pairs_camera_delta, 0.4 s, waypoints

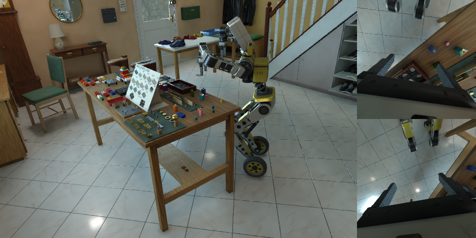R 394 -561 2281, 8 89 45, -34 45 -83, 110. L 209 -391 2155, 8 89 45, -34 45 -83, 110. Base. Camera 1609, -8 -89 -45

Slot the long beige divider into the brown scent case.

R: position x=+0 y=+0 z=+1 rotation rx=-0.1 ry=+0.0 rz=-0.1 | L: position x=+0 y=+0 z=+1 rotation rx=+0.0 ry=+0.0 rz=+0.0 | base forward=+97 left=-10 turn_left=-11.2
